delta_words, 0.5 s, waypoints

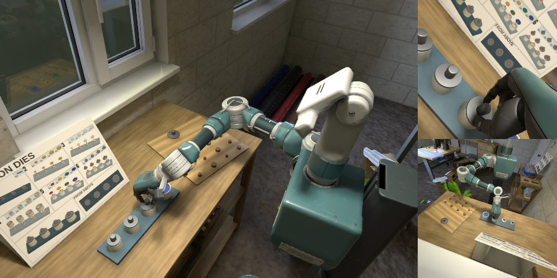R -168 818 610, 0 100 0, -98 0 21, 14, tips 15 26 124, 15 66 125, 7 45 64, -10 41 57, -22 41 52. Base. Camera 889, 4 65 76, 100 -6 0

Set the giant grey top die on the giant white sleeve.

R right 3 up 30 away 29 open 1t500499500i500503500m499498509r500499506l501499506 B500501500
